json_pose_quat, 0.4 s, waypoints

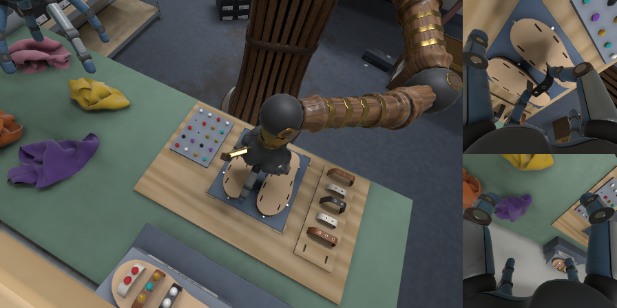R 555 -608 350, 28 1 -96, 47 87 14, 195, tips 0 -110 179, 109 0 179, 0 109 179, -109 0 179. L 676 -84 117, -6 2 -100, -34 -94 0, 61, tips 0 40 179, 127 0 172, 0 -41 179, -126 0 172. Camera 945 -174 743, -42 0 -91, -13 99 6
{"right": {"position": [0.555, -0.608, 0.350], "rotation": [0.135, 0.251, 0.958, 0.040], "gripper": 0.195, "thumb": [0.000, -0.110, 0.179], "index": [0.109, 0.000, 0.179], "middle": [0.000, 0.109, 0.179], "ring": [-0.109, 0.000, 0.179]}, "left": {"position": [0.676, -0.084, 0.117], "rotation": [0.007, -0.984, 0.174, 0.031], "gripper": 0.061, "thumb": [0.000, 0.040, 0.179], "index": [0.127, 0.000, 0.172], "middle": [0.000, -0.041, 0.179], "ring": [-0.126, 0.000, 0.172]}}

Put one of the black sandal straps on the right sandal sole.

{"right": {"position": [0.555, -0.607, 0.350]}, "left": {"position": [0.641, -0.116, 0.116], "rotation": [0.005, -0.984, 0.174, 0.035], "gripper": 0.046, "thumb": [0.000, 0.035, 0.178], "middle": [0.000, -0.033, 0.177]}}
